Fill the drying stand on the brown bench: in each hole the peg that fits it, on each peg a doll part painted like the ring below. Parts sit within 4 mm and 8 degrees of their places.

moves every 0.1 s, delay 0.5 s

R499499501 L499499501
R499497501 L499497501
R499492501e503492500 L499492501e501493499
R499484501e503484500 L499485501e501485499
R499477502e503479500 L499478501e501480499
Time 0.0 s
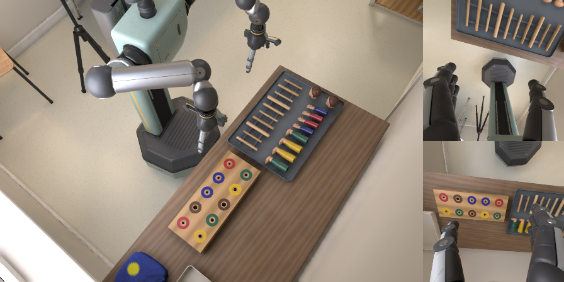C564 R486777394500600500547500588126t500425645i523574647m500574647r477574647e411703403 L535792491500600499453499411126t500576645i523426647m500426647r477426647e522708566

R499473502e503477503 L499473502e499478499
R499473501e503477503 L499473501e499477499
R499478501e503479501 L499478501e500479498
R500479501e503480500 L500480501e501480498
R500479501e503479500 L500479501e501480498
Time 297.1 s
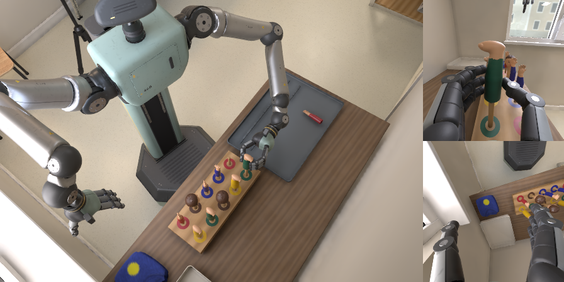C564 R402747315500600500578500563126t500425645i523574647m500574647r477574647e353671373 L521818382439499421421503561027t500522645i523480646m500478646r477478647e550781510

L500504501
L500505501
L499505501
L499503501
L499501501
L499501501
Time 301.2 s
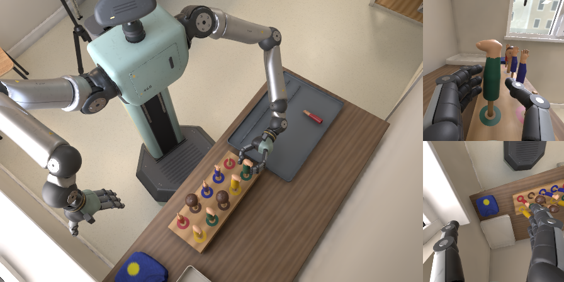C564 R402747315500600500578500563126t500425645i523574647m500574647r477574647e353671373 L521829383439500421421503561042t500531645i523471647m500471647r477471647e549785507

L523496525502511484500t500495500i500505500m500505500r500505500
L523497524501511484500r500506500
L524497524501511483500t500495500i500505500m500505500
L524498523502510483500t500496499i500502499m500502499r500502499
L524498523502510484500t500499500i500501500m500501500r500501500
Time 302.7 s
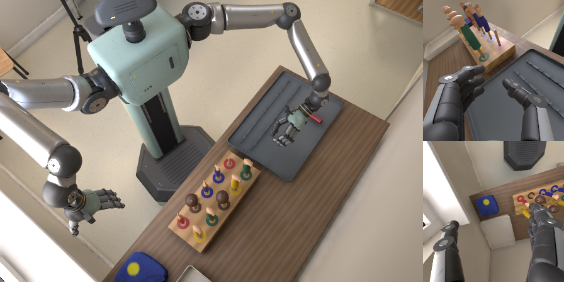C564 R403747315500600500578500563126t500425645i523574647m500574647r477574647e353671373 L556829415430556456478542588032t500526645i523476647m500476646r477476647e563747502

L523506521502511483500
L522507520502510484500
L522507520502510484500
L522508521501510483500
L522509521501510483500
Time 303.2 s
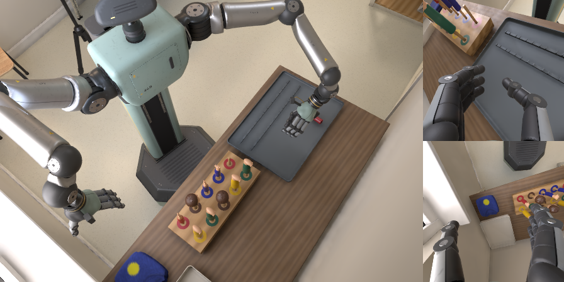C564 R403747315500600500578500563126t500425645i523574647m500574647r477574647e353671373 L570831426444577469509542590032t500525645i523476647m500476646r477476647e563739500

L522510520502510484500
L521511520502510484500e499504510
L521511520501510483500e496507515
L520512520501510484500
L519512518501509485500
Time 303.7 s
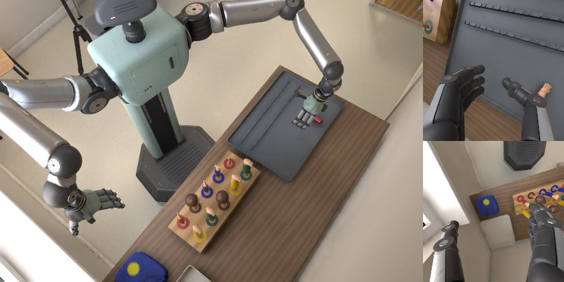C564 R403747315500600500578500563126t500425645i523574647m500574647r477574647e353671373 L583836437465592480538534586032t500525645i523476647m500476646r477476647e563736504

L516513516501509486500
L512511512501507488500
L507507508501504492500
L504504505500502495500
L502502503e499506503
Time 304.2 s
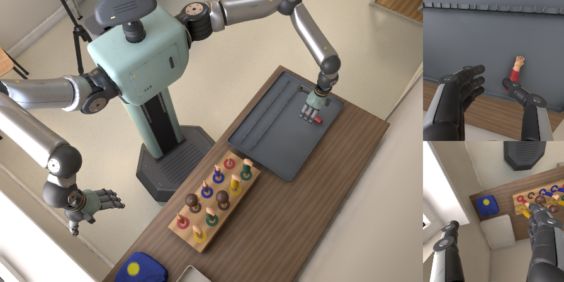C564 R403747315500600500578500563126t500425645i523574647m500574647r477574647e352671373 L597843448491599486562517577032t500525645i523476647m500476646r477476647e562738511

L500500502500501499500
hold
hold
hold
hold
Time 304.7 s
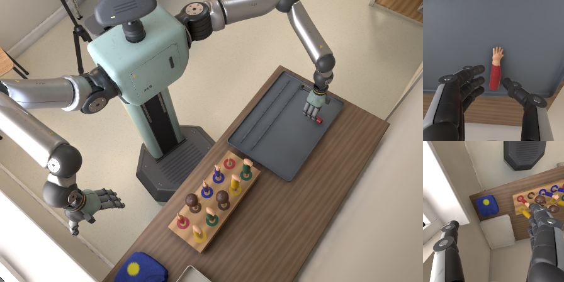C564 R403747315500600500578500563126t500425645i523574647m500574647r477574647e353671373 L602848453505599487570506571032t500525645i523476647m500476646r477476647e561740515

hold
L498499500
hold
L499498500
hold
L499499500
hold
L502502498501501501500
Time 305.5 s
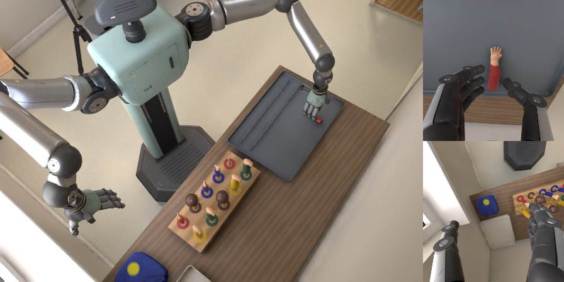C564 R403747315500600500578500563126t500425645i523574647m500574647r477574647e353671373 L602848453505599487571505570032t500525645i523476647m500476646r477476647e561740515

L505505496502503502500
L506507495503504502500
L504508496502503502500
L502511498
L500514501
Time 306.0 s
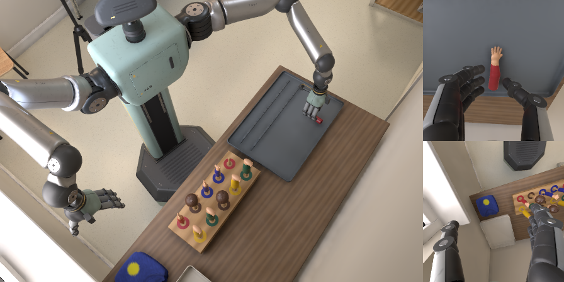C564 R403747315500600500578500563126t500425645i523574647m500574647r477574647e353671373 L603848452505599487571505570032t500525645i523476647m500476646r477476647e561740514

L499511501
L498507500
L499503500
hold
hold
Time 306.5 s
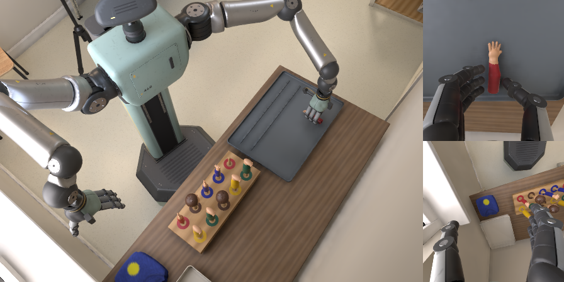C564 R403747315500600500578500563126t500425645i523574647m500574647r477574647e353671373 L605855451501600490574506567032t500525645i523476647m500476646r477476647e563743506

Lt500498500i500502500m500502500r500503500
Lt500495500i500505500m500505500r500506500
hold
Li500505500m500504500r500506500
Lt500496500i500505500m500505500r500506500
Lt500501500i500505500r500506500
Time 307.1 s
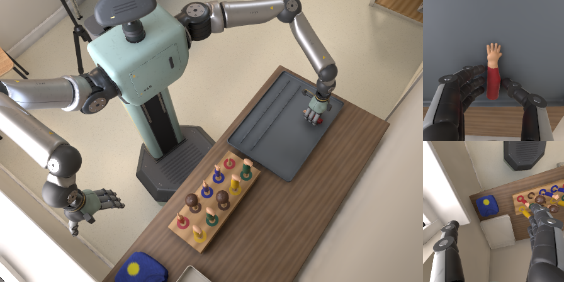C564 R402747315500600500578500563126t500425645i523574647m500574647r477574647e353671373 L605857451502600490574505567031t500525645i523476647m500476646r477476647e563744505

Li500500499m500505500r500501499
Lt500496499i500502500m500501500r500503499
Lt500490497i500504499m500502499r500504498
Lt500485495i500507498m500504498r500507498
L499499501t500485495m500506498
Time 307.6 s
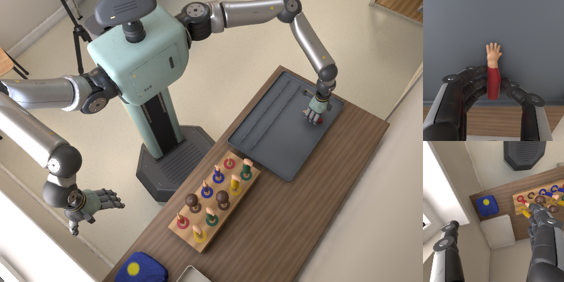C564 R402747315500600500578500563126t500425645i523574647m500574647r477574647e353671373 L605857451502600490574505567022t500522645i523482647m500482647r477483647e563744505

L499496501i500508497r500508497
L499491501
L499486500
L499485500
L499491500501500500500
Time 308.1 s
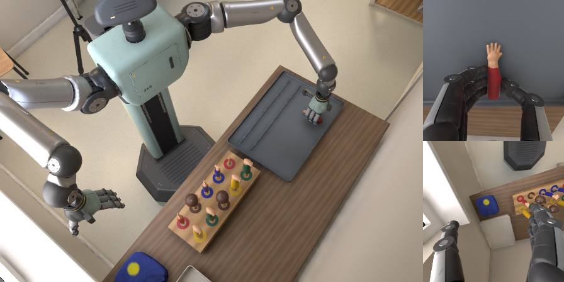C564 R403747315500600500578500563126t500425645i523574647m500574647r477574647e353671373 L605857451502600490574505567020t500520644i523483647m500483647r477484647e563744505

L499496500
hold
L499499501
L498497500500499501500
L492491497499496506500
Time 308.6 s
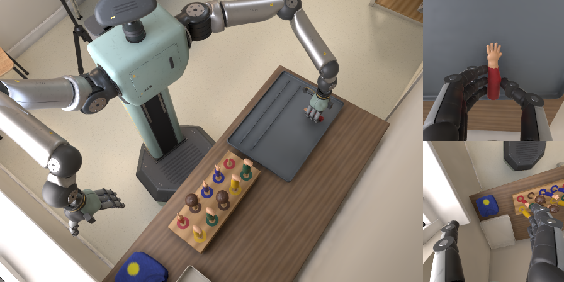C564 R402747315500600500578500563126t500425645i523574647m500574647r477574647e353671373 L605851450502600491574505567020t500520645i523483647m500483647r477484647e562742507

L486485492499493510500
L479482487499491513500
L474481484500490516500
L471483484500489517500
L470484483499489517500e503498487
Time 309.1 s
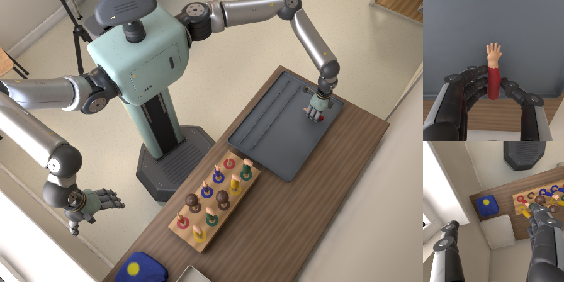C564 R403747315500600500578500563126t500425645i523574647m500574647r477574647e353671373 L603850450498600490572508569020t500520645i523483647m500483647r477484647e563741507

L469486484499489516500e501499491
L469486484499489516500e501501493
L468488484499489517500
L469488484499489517500
L469489484499489516500
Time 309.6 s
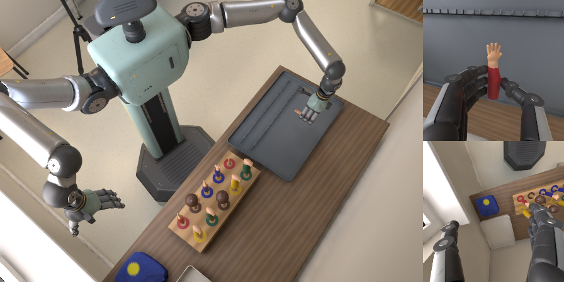C564 R403747315500600500578500563126t500425645i523574647m500574647r477574647e353671373 L589841442473595487553526581020t500520645i523483647m500483647r477484647e563740502

L469490484499489516500
L467490484499489517500
L467490485499489516500
L468490485499489516500
L468491485499489516500
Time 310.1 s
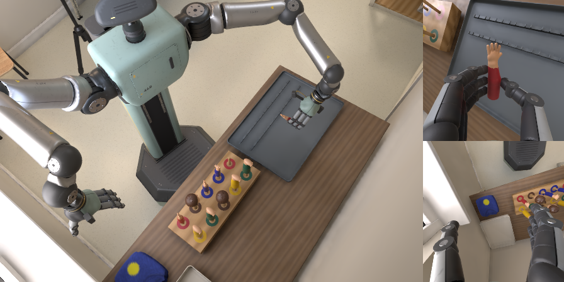C564 R403747315500600500578500563126t500425645i523574647m500574647r477574647e353671373 L572834433449583478525538589020t500520645i523483647m500483647r477484647e563742501

L468492485498489516500
L467492484498489516500
L466492484499489517500
L466492484499488517500e493512517
L467492484498488516500e493511517
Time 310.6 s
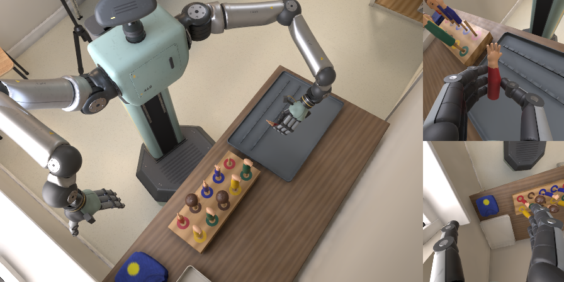C564 R402747315500600500578500563126t500425645i523574647m500574647r477574647e353671373 L554829425432565466493541591020t500520645i523483647m500483647r477484647e562748506

L467492484498488516500
L467494483499488516500
L467494482498489516500
L467495482498489516500m500507497r500507498
L466496481499488516500
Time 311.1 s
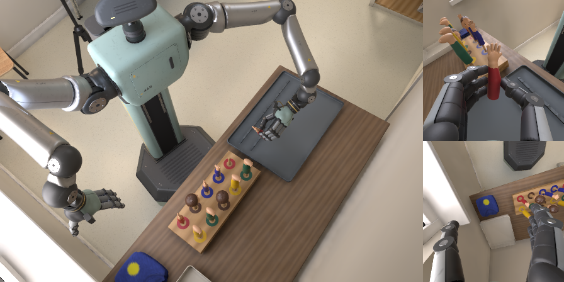C564 R403747315500600500578500563126t500425645i523574647m500574647r477574647e353671373 L536825416424542450463535586020t500520645i523483647m500483647r477484647e559755515

L467497480499488516500
L470498480498488516500
L474500481498489515500
L479502483499490512500e493522494
L486503487499492509500e495516494
